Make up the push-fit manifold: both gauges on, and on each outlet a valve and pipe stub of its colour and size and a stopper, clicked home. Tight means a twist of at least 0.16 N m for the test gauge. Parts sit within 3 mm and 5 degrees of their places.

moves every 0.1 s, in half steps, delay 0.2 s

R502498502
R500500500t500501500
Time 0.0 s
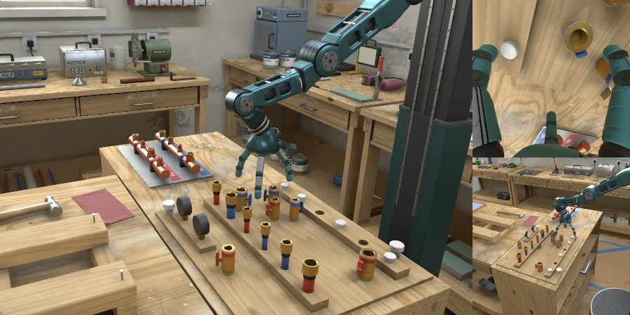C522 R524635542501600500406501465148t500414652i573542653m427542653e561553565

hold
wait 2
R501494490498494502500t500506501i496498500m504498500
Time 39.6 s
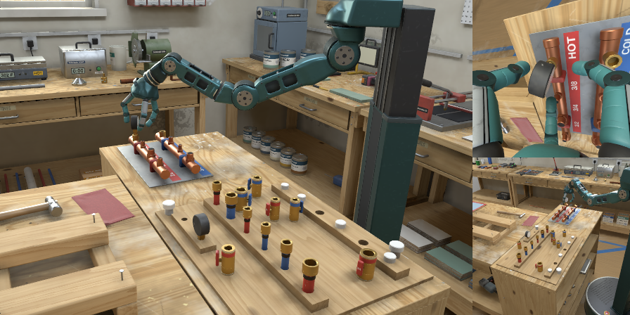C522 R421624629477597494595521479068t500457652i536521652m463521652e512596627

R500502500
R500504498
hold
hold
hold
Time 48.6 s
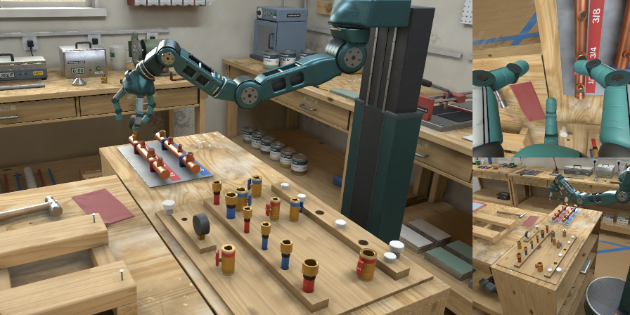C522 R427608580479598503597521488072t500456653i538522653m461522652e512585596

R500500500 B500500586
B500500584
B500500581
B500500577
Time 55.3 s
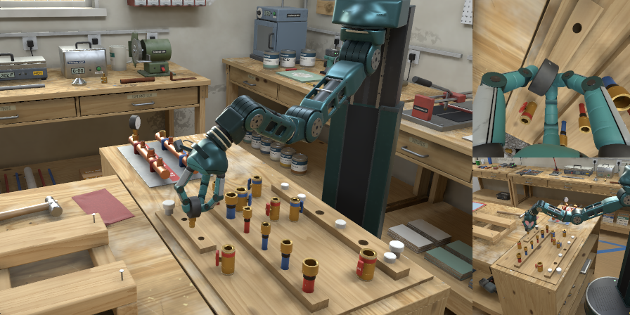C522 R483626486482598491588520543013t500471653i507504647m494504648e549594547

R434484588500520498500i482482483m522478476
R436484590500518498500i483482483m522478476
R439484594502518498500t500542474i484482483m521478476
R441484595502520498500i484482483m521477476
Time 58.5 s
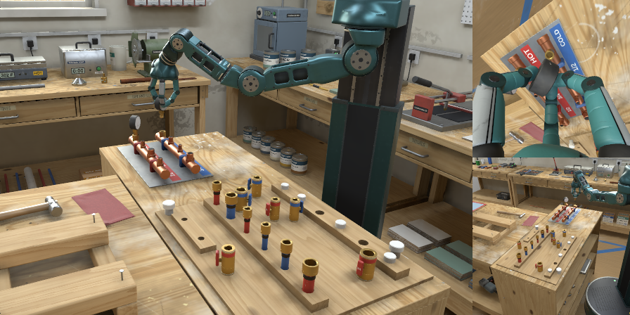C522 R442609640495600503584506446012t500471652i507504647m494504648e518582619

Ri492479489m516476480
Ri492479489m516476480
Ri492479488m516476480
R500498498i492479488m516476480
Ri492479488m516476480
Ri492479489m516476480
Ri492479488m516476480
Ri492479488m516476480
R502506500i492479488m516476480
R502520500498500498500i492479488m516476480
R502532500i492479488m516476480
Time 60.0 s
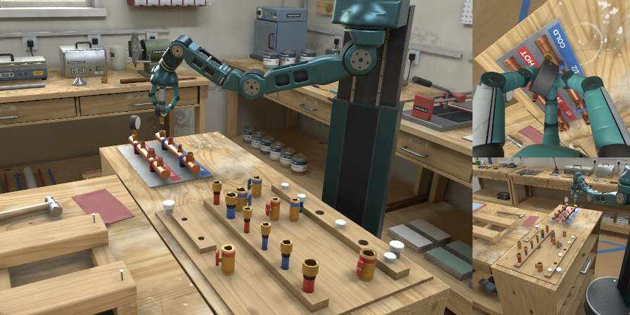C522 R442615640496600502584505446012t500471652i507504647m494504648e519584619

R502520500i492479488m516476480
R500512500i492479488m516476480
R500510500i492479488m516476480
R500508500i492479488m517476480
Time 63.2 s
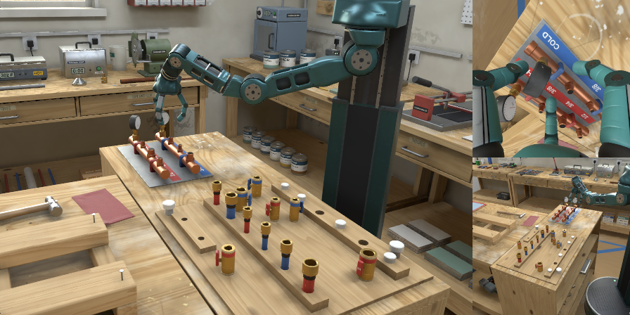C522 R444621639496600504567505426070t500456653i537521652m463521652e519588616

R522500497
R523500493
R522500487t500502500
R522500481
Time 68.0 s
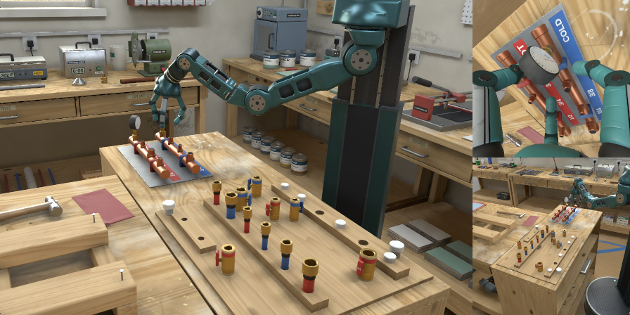C522 R443622636487599501584511447068t500458653i537521652m463521652e523596617

R545500518500496502500
R546502499t500502499
R538500481498498500500
R525500464498496500500t500505499
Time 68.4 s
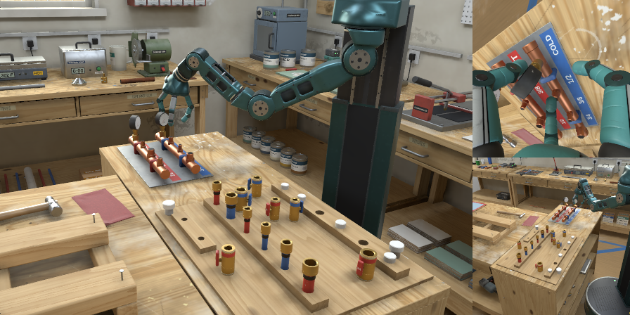C522 R450623642486599500585513450071t500454653i537521652m463521652e527602621

R508500454500496500500
R491500451500496500500t500505499
R474500457500494500500
R459502469
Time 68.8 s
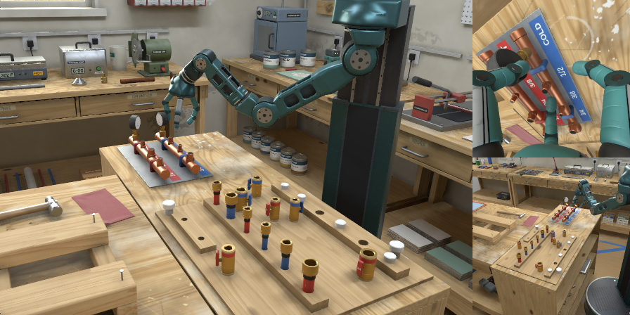C522 R454623636485599500586513451068t500458652i537521652m463521652e530607619

R452504491500496502500t500498501
R455504512500496502500t500497501
R466502533t500496501
R482500547498496500500t500496501
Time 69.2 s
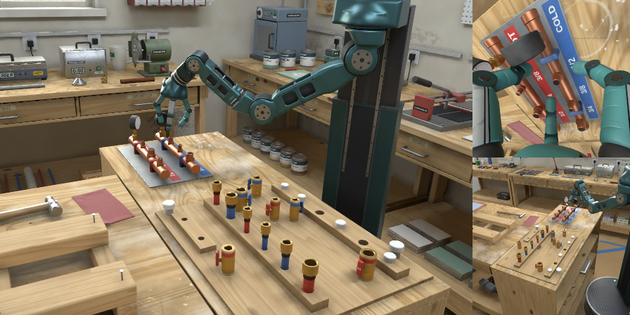C522 R447623630484599499588514454066t500461652i537521652m463521652e527604615

R495498549498496502500t500496501
R506500544500496502500t500497501
R513500533
R515500522500498502500
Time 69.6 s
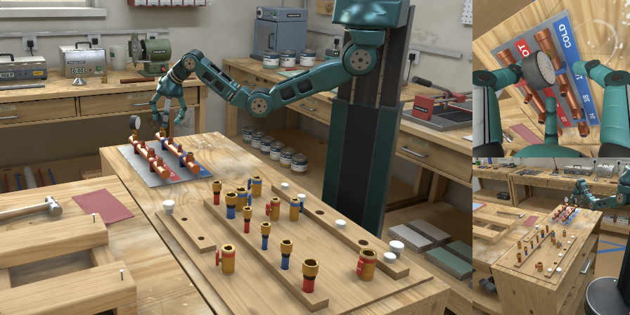C522 R443623638484599498589514456069t500457653i537521652m463521652e525600620

R512500510
R507500505500498500500t500501499
Rt500502499
Rt500503499
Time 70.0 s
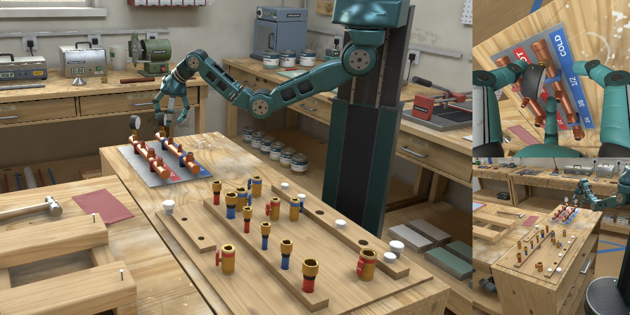C522 R445623642483598498589515458070t500455653i537521652m463521652e527601623

Rt500504499
R497498496t500500499i496498500m504498500
R489498492t500500499
R484498488t500499500m504498500
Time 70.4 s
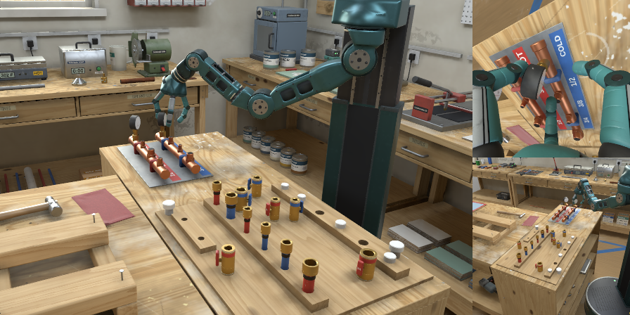C522 R445623642483599498590515458070t500456652i537521652m463521652e527601623

R486500490i496498500m504498500
R491500495i496498500m504498500
R496500499m504498500
Ri496498500m504498500
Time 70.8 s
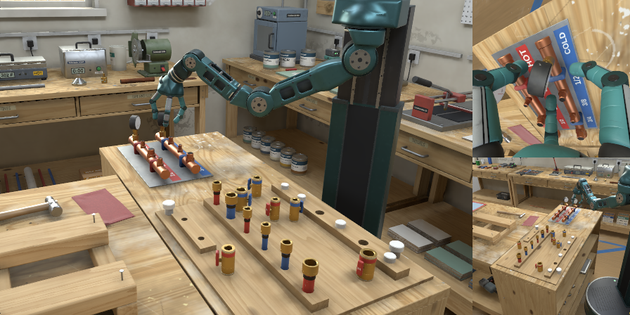C522 R443623641483599498590514458063t500455652i532519652m468519652e526599622

Ri496498500m504498500
Rm504498500
Ri497498500m504498500
Ri497498500m504498500
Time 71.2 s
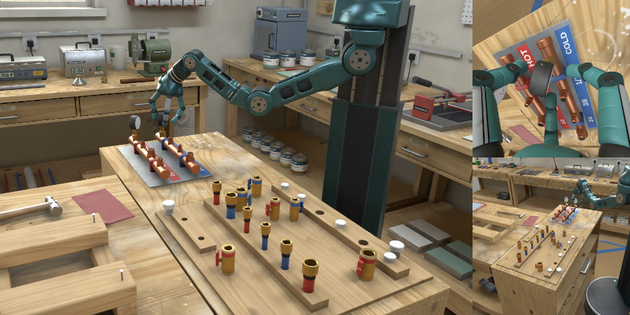C522 R443623641483599498590515458057t500455652i528516652m472516652e526599622

Ri497498500m504498500
Ri497498500m504498500
Ri497498500m504498500
Ri497498500m504498500
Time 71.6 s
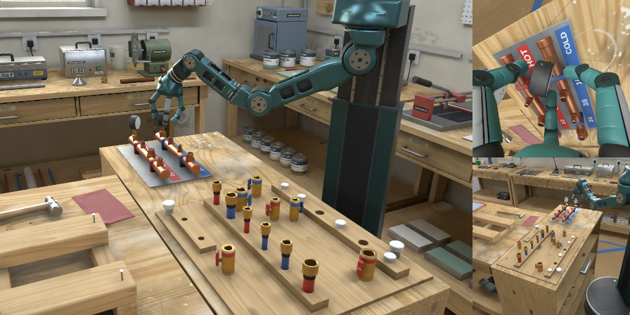C522 R443623641483599498590515458051t500455652i525514652m477513652e526599622

Ri497498500m504498500
Ri497498500m501499500
Ri497498500m499500500
R500500500500508500500i497498500
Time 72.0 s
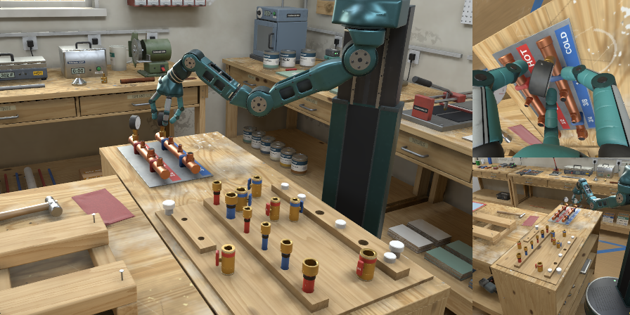C522 R443623640483599498590515458046t500455652i521512652m480512653e526599622

R498500498500520500500i497498500
R497498494500530500500i497498500
R497498494500534500500i497498500
R495500495500534500500i496498500
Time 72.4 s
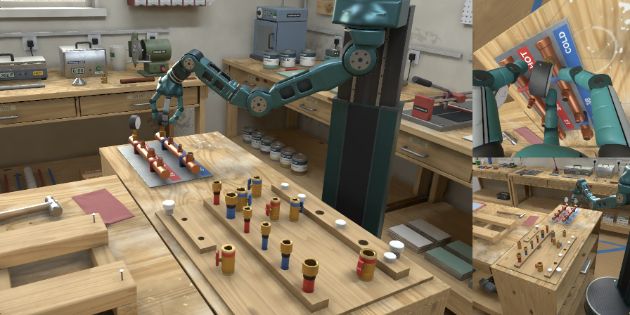C522 R442623640483599499586514451044t500455652i518510652m478512653e525599621

R495500497500532500500
R497500496500532500500i496498500
R497500496500534500500i496498500
R497500494502534500500i496498500
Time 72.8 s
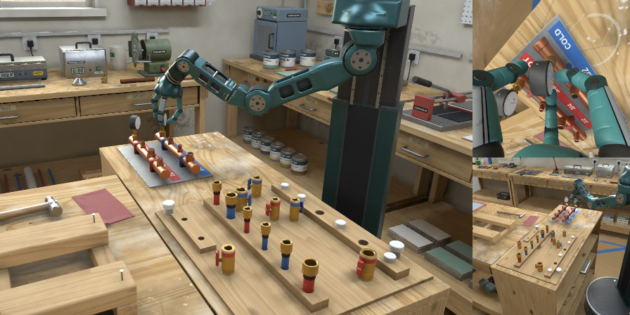C522 R442623640483599503572514432041t500455652i514508652m478512653e524597617

R497498496502534500500i496498500
R497498496500526500500i496498500
Ri496498500
Ri496498500
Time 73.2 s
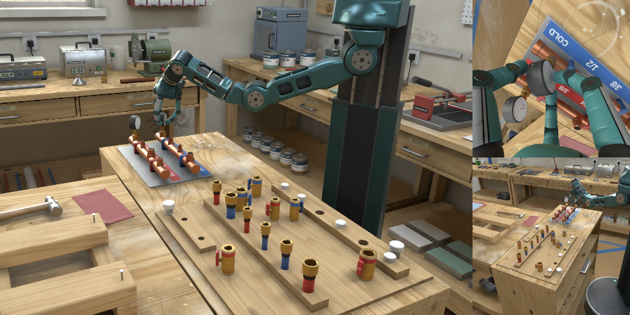C522 R441623639485599508553515417038t500455652i510506652m479512653e521593614

Rt500509499i490494494m511494496
Rt500519496i480489485m522488488
Rt500526492i473484476m528484481
Rt500517495i479488484m520488488
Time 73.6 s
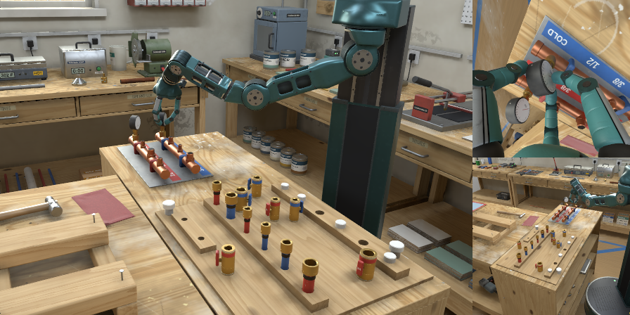C522 R441623639485599508551514415033t500457652i508504653m481511652e521591614

R503498504500490500500t500502500i493496497m506497498
R505498503500480502500t500494501i501501501m497501501
R503498504500484502500t500494501i502501501m497502501
R501498504500492500500t500494501i503502501m497502501
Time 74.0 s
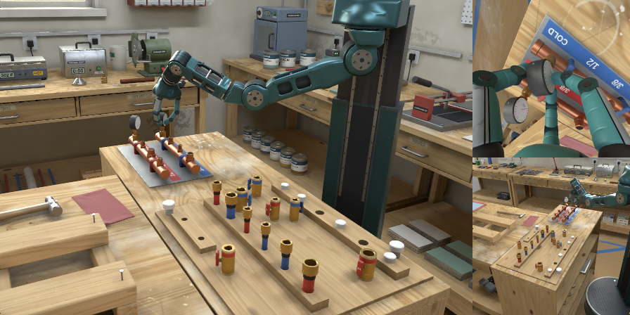C522 R441623638485599507555514418028t500461652i507504652m483510651e521592614

Rt500495500i503502500m497502500
R500500500500500500500t500494500i507504500m493504500
Rt500489500i515509500m483510500
Rt500493500i519511500m486508500
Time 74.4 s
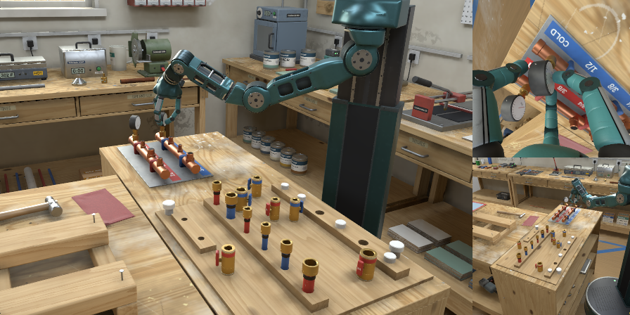C522 R441623639484599506560514421038t500454652i510506652m479512652e522594615

Rt500497500i520512500m490506500
R502500500500498500500t500502500i516509500
R503502504500486500500t500503500
R505500507500474500500t500504500
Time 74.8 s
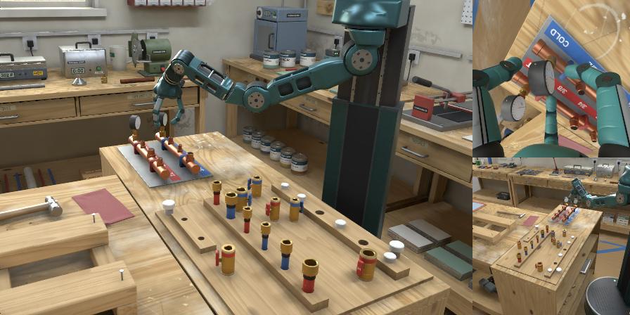C522 R441623639484599506559515421069t500446652i529517652m464521652e522594615

R507500509500468500500t500505500
R505498507500466500500t500505500
R503500504500466500500t500505500
R500498502500466500500t500504500
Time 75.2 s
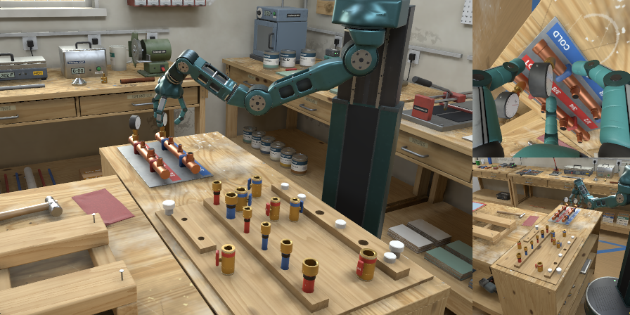C522 R442623640483599504573515433072t500451652i536521652m463521652e523597617

R500500502498466500500t500504500
R500500500498468500500
R502500500500480500500
hold
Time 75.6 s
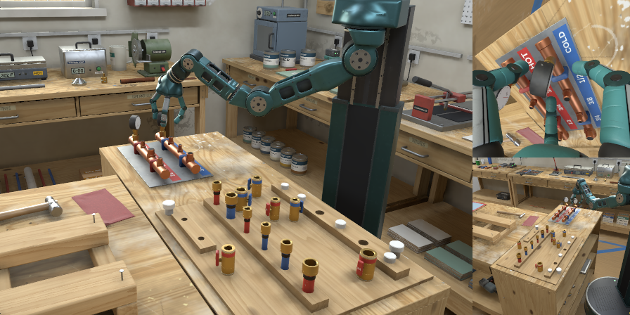C522 R442623640483599499587514452069t500456652i537521652m463521652e525598621

R500500500500498500500
hold
R500500500
Rt500503500i498499500m502499500
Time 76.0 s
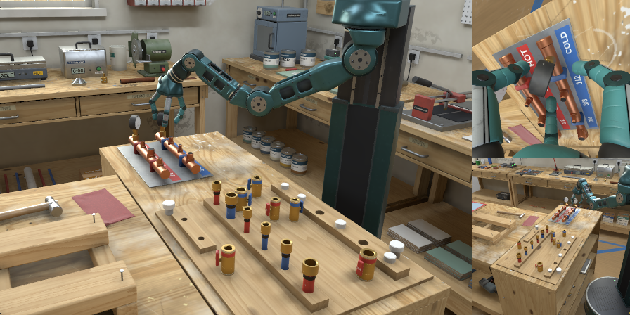C522 R442623640483599498590514458068t500457652i537521652m463521652e526599622

Rt500505500i496498500m504498500
Rt500505500
Rt500505500i496498500m504498500
Rt500505500i496498500m504498500
Rt500505500i496498500m504498500
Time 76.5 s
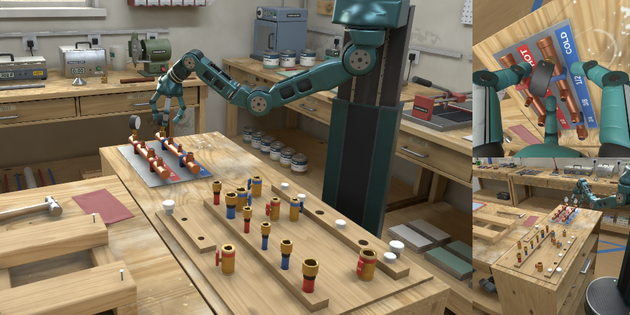C522 R442623640483599498590515458061t500461653i534520652m466520652e525599622

Rt500505500i496498500m504498500
Rt500505500i496498500m504498500
Rt500501500i496498500m504498500
Ri496498500m504498500
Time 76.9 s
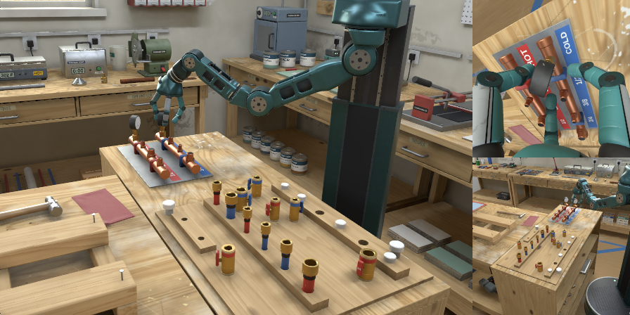C522 R442623640483599498590514458051t500467653i530517652m470517652e526599622

Ri496498500m504498500
Ri496498500m504498500
Ri496498500m504498500
Ri496498500m504498500
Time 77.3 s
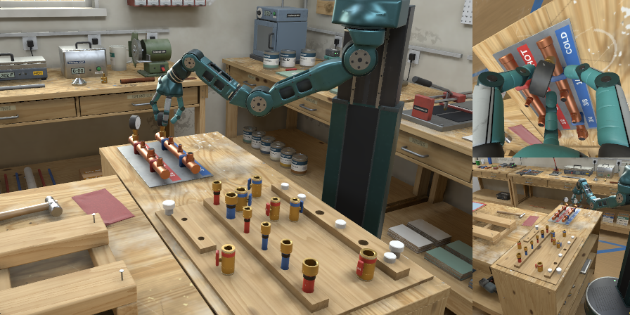C522 R442623640483599498590514458044t500467653i525515652m475515652e525599622

Ri496498500m504498500
Ri496498500m504498500
Ri496498500m504498500
Ri496498500m504498500
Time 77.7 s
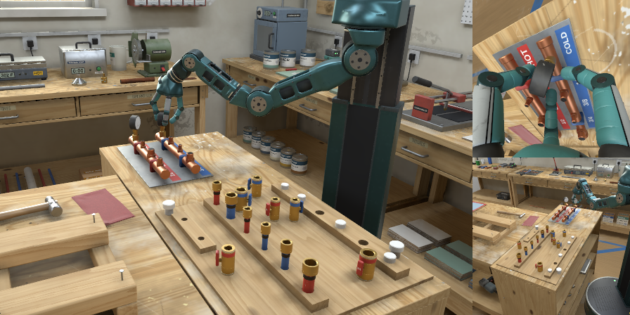C522 R442623640483599498590514458038t500467653i521512652m479512652e525599622

Ri496498500m504498500
Ri496498500m504498500
Ri496497500m504497500
Ri496497500m505497500
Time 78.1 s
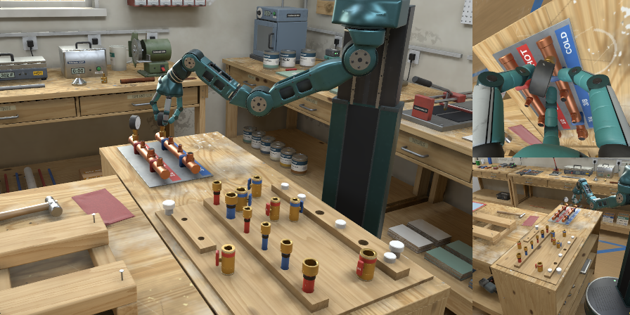C522 R442623640483599498590514458032t500467653i517510652m483510653e526599622

Ri496497500m505497500
Ri495497500m506497499
Ri495497500m507496499
Ri495497500m507496499
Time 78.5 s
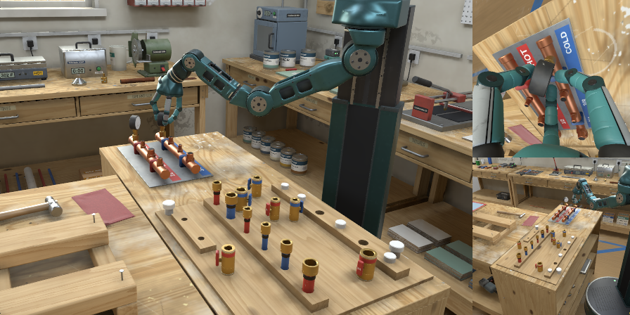C522 R443623640483599498590514458026t500467653i512507653m485508654e526599622

Ri495497500m507496499
Rm508495498
Rt500506498i495497497m509495495
Rt500515495i485491489m519489487
